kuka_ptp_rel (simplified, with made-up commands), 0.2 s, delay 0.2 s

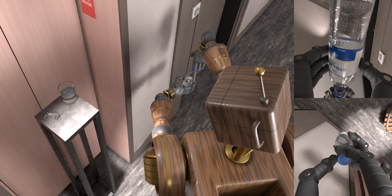R joints 70 -10 32 3 -98 -169, 763 -89 1138, 6 12 -99, -100 2 -6, 25, tips 0 -20 145, 23 -6 142, 0 23 147, -23 87 141. L joints 41 -10 30 -84 49 -28, 765 -71 1025, 55 -83 -4, 83 55 10, 50, tips 0 35 144, 23 -32 147, 0 -32 147, -23 -33 146. Torso joints 905. Camera -302 346 2295, 60 -9 -79, -12 -99 2

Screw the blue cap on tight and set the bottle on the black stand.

R: PTP_REL {A1 -0.36, A2 0.04, A3 0.42, A4 0.00, A5 0.01, A6 10.10}
R: GRIP(10.4)
L: PTP_REL {A1 0.05, A2 -0.01, A3 -0.09, A4 0.03, A5 -0.01, A6 -0.06}
L: GRIP(34.8)
